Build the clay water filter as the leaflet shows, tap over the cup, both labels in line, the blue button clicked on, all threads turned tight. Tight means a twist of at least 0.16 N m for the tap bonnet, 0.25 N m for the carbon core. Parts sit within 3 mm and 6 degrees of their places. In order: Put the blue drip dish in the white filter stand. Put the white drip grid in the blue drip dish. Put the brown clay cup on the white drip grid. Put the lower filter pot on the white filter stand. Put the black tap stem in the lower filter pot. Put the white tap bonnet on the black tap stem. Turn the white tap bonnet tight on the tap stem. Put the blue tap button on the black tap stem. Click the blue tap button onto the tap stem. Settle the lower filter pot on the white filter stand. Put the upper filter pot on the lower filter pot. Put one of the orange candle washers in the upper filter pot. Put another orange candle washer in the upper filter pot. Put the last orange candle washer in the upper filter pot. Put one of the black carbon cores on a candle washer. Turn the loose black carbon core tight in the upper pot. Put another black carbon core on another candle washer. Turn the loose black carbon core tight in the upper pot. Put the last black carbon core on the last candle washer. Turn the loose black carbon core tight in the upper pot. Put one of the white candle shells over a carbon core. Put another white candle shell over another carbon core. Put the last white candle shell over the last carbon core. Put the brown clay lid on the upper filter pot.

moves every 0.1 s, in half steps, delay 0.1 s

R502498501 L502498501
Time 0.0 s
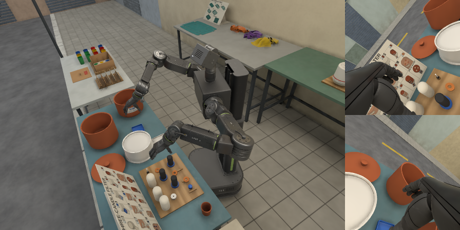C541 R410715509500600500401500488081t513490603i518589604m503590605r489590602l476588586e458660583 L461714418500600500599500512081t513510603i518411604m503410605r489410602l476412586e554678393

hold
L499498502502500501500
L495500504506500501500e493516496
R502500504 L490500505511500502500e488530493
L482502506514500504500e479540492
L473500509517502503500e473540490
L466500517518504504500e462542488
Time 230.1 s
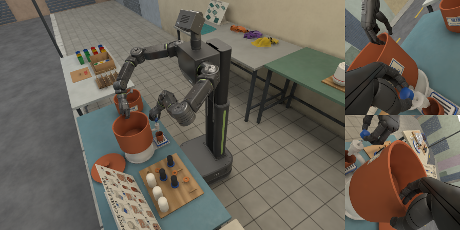C541 R397718506474596486547500412033t512517605i520562605m505562605r491534555l481534549e420657598 L446728503500600500599500514017t511476604i519446605m505445605r491464547l482465543e495664438

Ri500496500 Lt502489497
Rt500505500i500496500m500495500
Rt500504500i500496500m500495500
Rt500504500i500496500m500495500
Rt500504500i500496500m500495500
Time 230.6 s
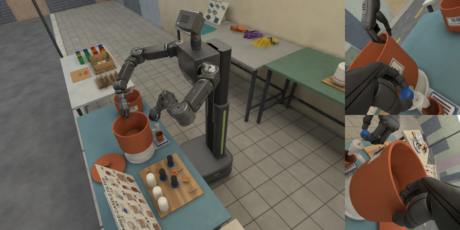C541 R397718506474596486547500412018t513525605i520556605m505555605r491534555l482533550e420657598 L446728503500600500599500514018t512476604i519446605m505446605r491464547l482465543e495664438

Rt500504500i500496500m500495500
Rt500505500i500496500m500495500
Rt500505500i500495500m500495500 Lm500505499
Rt500500499i500495500m500495500
Rt500499499i500495500m500495500
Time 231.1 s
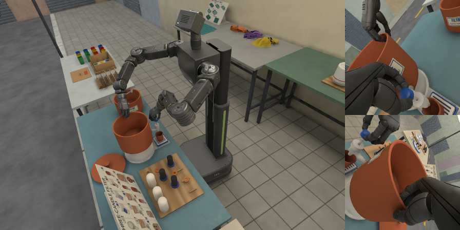C541 R396718506474596486547500412007t513529605i520550605m505547605r491534555l482533550e420657598 L446728503500600500599500514018t512476604i519446605m505445605r491464547l482465543e495664438

R503500499i500495500m500495500
Ri500495500m500500499
Rt501510497i499495498m500495497
Rt504531485i496487493m499485491r500500498l500500499
Rt508545468i494478486m497477484l500500498
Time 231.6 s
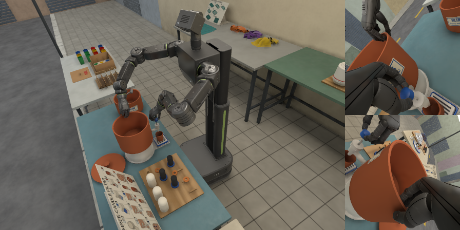C541 R397718506474596486547500412004t513528604i520544605m506544605r491534555l482533550e420657598 L446728503500600500599500514018t512476604i519446605m505445605r491464547l482465543e495664438

Rt509547461i494475483m497475481r500500497l501500498
Rt509546462l501500498
Rm497474480r500500498l501500498
R504498500502500501500m497475481r500500498l500500498
Rr500500498l500500498
hold
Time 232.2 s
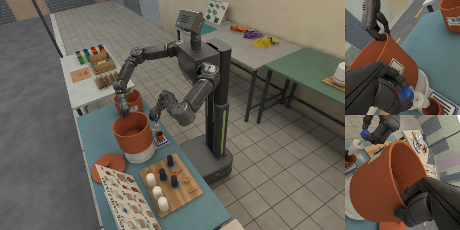C541 R397718506474596486547500412000t513531603i519544604m505543605r492533552l482533546e420657598 L446728503500600500599500514018t512476604i519446605m505445605r491464547l482465543e495664438

Rr500500498l500501498
hold
R502498501
Ri494476484r500501498l500501499 L502500501499500502500
L500506500496500502500
L499514502492500505500e484500511
L499518502e481494512
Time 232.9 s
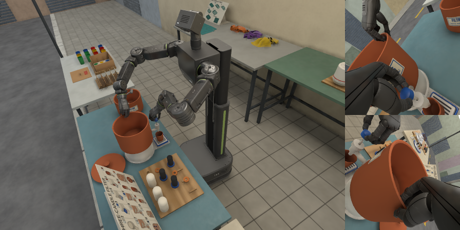C541 R397718506474596487547500412000t513531603i519544604m505543605r492534548l482535543e420657598 L446729503500600499599501514018t512476604i519446605m505445605r491464547l482465543e495665438

L499518502494500501500e482492510
L502516501e490496505
Rr500501499l500500499 L503514499e495502504
L503512499e499506502
L502512501e499508502
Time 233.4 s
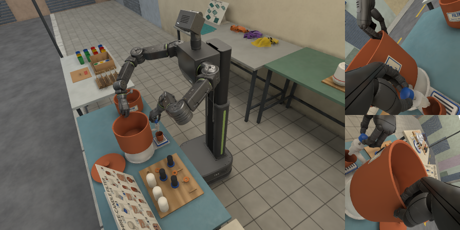C541 R397718506474596487547500412000t513531603i519544604m505543605r492534548l482535543e420657598 L446732503499600496599502514018t512476604i519446605m505445605r491464547l482465543e492664440

Le498506503
L502504501
hold
hold
hold
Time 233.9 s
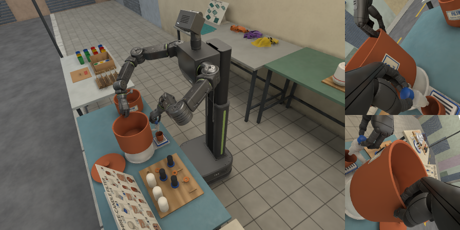C541 R397718506474596487547500412000t513531603i519544604m505543605r492535547l482535542e420657598 L446734503499600496599502514018t512476604i519446605m505445605r491464547l482465543e492665440

Lt500495499i500503499m500503499
Lt500501500i500501500m500501500
Li500499500m500499500
Lt500501500i500498500m500498500
Lt500501500i500497500m500497500
Lt500502500i500497500m500497500
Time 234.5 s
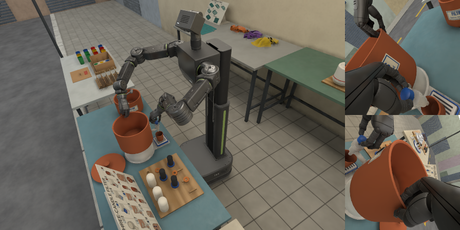C541 R397718506474596487547500412000t513531603i519544604m505543605r492535547l482535542e420657598 L446734503499600496599502514021t512478604i520445605m505444606r491464547l482465543e492665440

hold
Lt500502500i500498500m500497500r500501503l500501503
Li500498500
Lr500502506l501502505
L502498501503500499500t501501500l500500503
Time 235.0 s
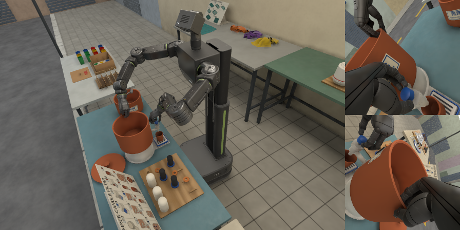C541 R397718506474596487547500412000t513531603i519544604m505543605r492535547l482535542e420657598 L446734503499600496599502514027t512480604i520441605m505440606r491465549l482466545e492665440

L502494501507500500500r500500503l500500503
L503486499508500498500r500500502l500500501
L503478499r500500502l500500501
L503478499
Ll500500501
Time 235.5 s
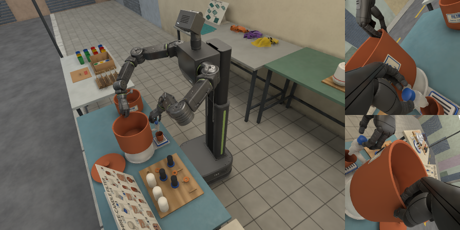C541 R397718506474596487547500412000t513531603i519544604m505543605r492535547l482535542e420657598 L446732503500600500599500514028t513481604i520440605m505439606r491466554l482467548e494664439

Lr500500501
Rt507545462i494477485r500501500
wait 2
L502496501t500496501i500504501m500506500l501501501
L502494501t500490501i500510501m500512500
Lt500491500i500509500m500509499
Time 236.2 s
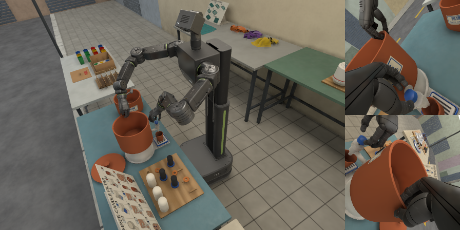C541 R397718506474596487547500412000t513531603i520544604m505543605r492536547l482535542e420657598 L446731503500600500599500514025t513480604i520442606m505442606r491466556l482467550e494663438

Lt501485496i499508498m500508497r500500499l500500499
L502500501t500498500i500504500m500503500r501500500l500499500
R502502501 L502502501t501493498i500505499m500504499r500500499
L502506501t502479490i498513495m499511495r500500498l500500498
R502504501 L502508501t500499500i500501499m500501500r499500500l500501500
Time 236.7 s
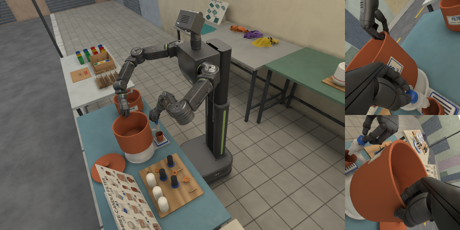C541 R397718506474596487547500412000t513531603i520544604m505543605r492536547l482535542e420657598 L446730503500600500599500514001t513467603i520453605m505453604r492466555l482467550e494663438

R502506501 L502510501t499507503i501496501m500496502r500500501
R502508501 L502510501m501495503l500500501
L502512501
R500508500 L502516501i501497501m501497501
L502520501i501496502
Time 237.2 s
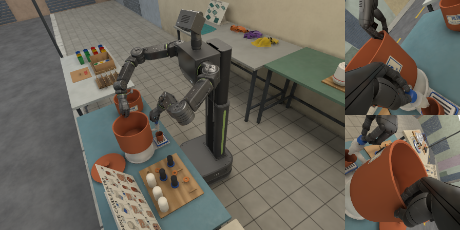C541 R397718506474596486547500412000t512531603i519544604m505543605r492536547l482535542e420657598 L446731503499600500599501514003t513470605i519454604m505454604r492466555l482467550e494664438

L502522501i501495502m500496502
L503522499501500498500i501494503
Li501493503m500495503
Li502492503
Lt501500499i502491503
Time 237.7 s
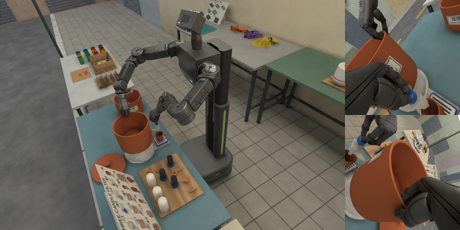C541 R397718506474596486547500412000t512531603i519544604m505543605r492536547l482535542e420658598 L445732503498600500599502514003t512470605i519455604m505453604r492466555l482467550e494664438

Li502490503m500494503
hold
L503518499i503489503m501493504
L503510499i503488503e496498502
L503504499t500498500i501496502m500498502e496490500
L503498499t500494499i500501500m500501500r500500498l501500498e497492501
L502492501t500496499i499503499m500499500e498490499
